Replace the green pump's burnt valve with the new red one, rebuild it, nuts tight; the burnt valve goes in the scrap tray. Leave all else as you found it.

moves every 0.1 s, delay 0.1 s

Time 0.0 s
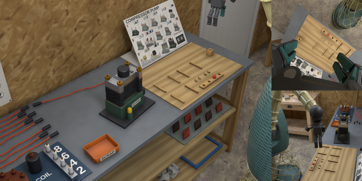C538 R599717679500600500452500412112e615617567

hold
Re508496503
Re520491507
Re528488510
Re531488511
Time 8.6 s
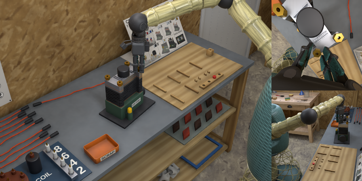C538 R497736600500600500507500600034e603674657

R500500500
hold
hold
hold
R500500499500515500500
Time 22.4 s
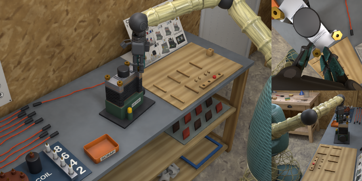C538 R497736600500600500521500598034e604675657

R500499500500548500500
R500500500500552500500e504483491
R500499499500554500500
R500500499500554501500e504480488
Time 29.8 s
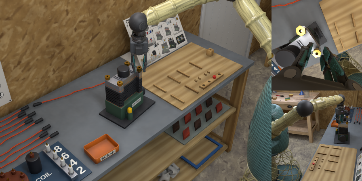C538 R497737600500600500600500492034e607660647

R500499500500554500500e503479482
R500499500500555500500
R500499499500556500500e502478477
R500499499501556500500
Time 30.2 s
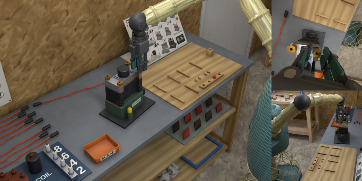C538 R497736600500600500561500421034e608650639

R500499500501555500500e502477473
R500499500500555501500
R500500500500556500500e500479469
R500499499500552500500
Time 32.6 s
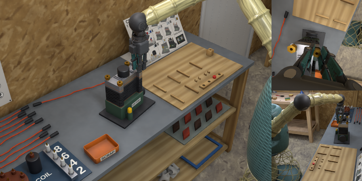C538 R497736600500600500575500434022e607652642

R500500500499447500500e497522518
R500500499500447500500e496523517
R500500500500447499500
R500500500499447499500e496520513
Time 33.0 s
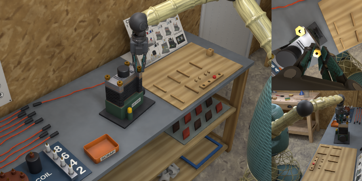C538 R497736600500600501600500509022e606662650

R500501500499448500500
R500501500500451500500e496519511
R500501500500455500500
R500501500500463500500
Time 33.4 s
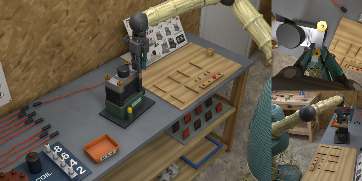C538 R497736600500600500564500577022e605670655

R500501499500472499500e497511505
R500500499500483499500
R500498500
R500497499
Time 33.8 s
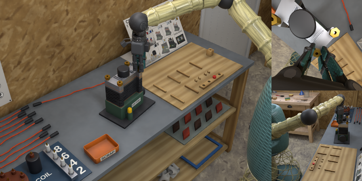C538 R497736600500600500525500597022e604675657

R500496499
hold
R500499500
R500499500
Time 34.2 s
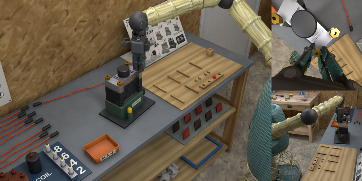C538 R497735600500600500525500597022e604674657

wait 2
R500492500
R500481500
R501478503500503500500
R502485508500509500500
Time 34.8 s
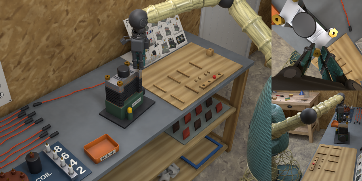C538 R497731600500600500525500597022e604672656

R503494518500517500500e509497505
R504498527500525500500e513499508
R505507531500532500500e515499509
R505518533501538500500e515501510
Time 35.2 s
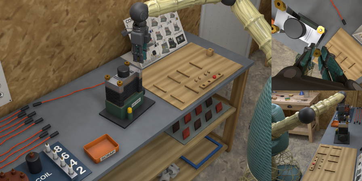C538 R498727608500600500548500588022e608670658

R505527533501544500500e513501509
R505532530501550500500e512500507
R505535528501553501500e510500506
R505540528501554501500e508502506
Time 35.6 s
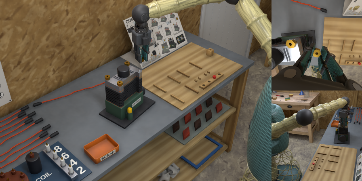C538 R501738622500600500592500539022e614671661

R505544529500554500500e505503505
R504545530500554500500e503504504
R504544530500554501500e502504504
R505543528501552501500e500505503
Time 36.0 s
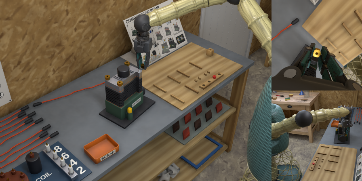C538 R502757635500600500591500459022e616672664

R505536522501542500500
R503528514501529500500
R501520507500516500500
R501516503
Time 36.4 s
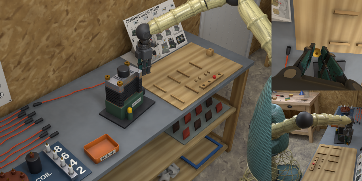C538 R504774645500600500549500413022e615674664

R500515502
R500515501
R500515500e497508503
R500515499e497508503
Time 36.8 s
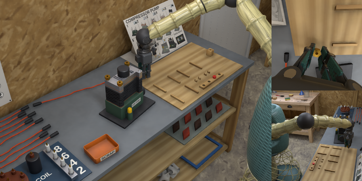C538 R504781646500600500544499410022e614677665

R500515499e497507502
R500515499e496507501
R500510500e498505501
R500504500
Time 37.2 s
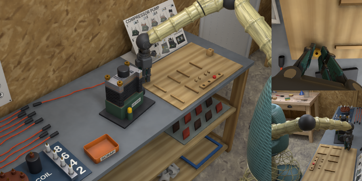C538 R504788646500600500544500410022e612680666

hold
hold
R500503500500500500512
hold
hold
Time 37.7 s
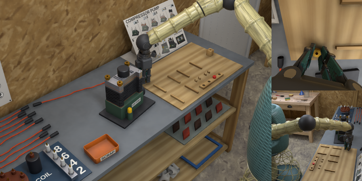C538 R504788646500600500544500410022e612680666

hold
R500496499
R500486499
R499474498500504500500
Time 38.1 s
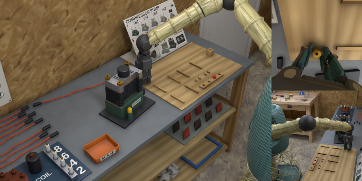C538 R504789646500600500544500410034e612681666

R495462493501517500500e503479490
R491456486501531500500e498473483
R487451482500542500500e495466474
R486447480500548500500e493463469
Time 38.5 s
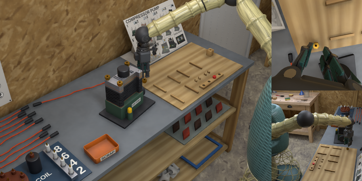C538 R502774643500600500521500402034e613672661

R485445479500549500500e493462465
R485446479500549500500e492463463
R485449478500550500500e492466461
R485452478500551500500e491468459
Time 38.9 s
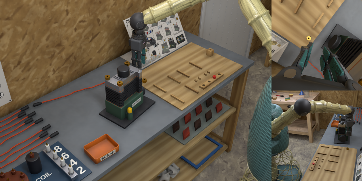C538 R496751634500600500449500414034e610655646

R484456477500549500500e489472457
R482461475500545500500e487477457
R479469471500541500500e483483457
R476477467500538500500e479488457
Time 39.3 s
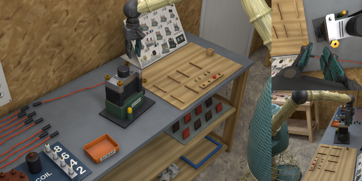C538 R489731624500600500404500471034e605643628

R473485462500539500500e475493453
R470492457500543500500e471497449
R468498454500547500500e469501446
R468501455501549500500e469505446
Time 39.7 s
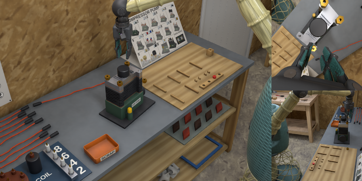C538 R477724608500600500405500532034e594639607

R469503457501546501500
R472503461500541501500
R480505471500530501500
R488509483500519501500
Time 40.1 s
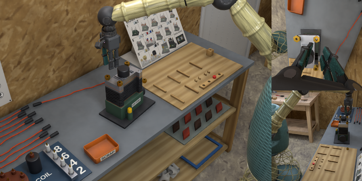C538 R464725589500600500448500585034e581643584

R495514493
R499517498500502500500
R500512500
hold
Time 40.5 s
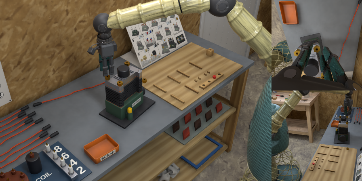C538 R460731584500600500464500593034e577646579

hold
hold
hold
hold
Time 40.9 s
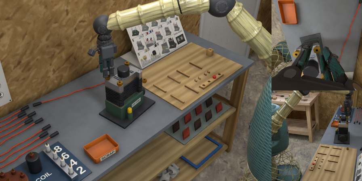C538 R460732584500600500463500593034e577646579

R500502499500497500500e500501506
R500505499500494500500e500502507
R500510500
R500512500
